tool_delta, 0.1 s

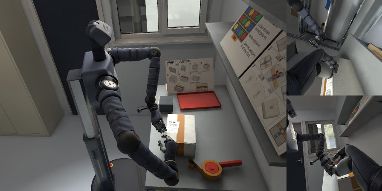R 35 863 802, -40 27 88, 56 -68 47, 8, tips 15 30 124, 16 63 125, 6 43 74, -10 41 66, -21 39 60. L 45 969 975, 47 82 -32, 16 28 95, 0, tips 13 -42 123, 22 -50 125, 4 -51 126, -12 -51 122, -27 -86 109. Base. Camera 1095, -4 57 82, 100 8 0

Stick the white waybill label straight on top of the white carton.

R500500500500500500501t500499500i500500500m500500500l500500500 L497499502500500500500t502499499i500502499m500501499r500500500 B500500500
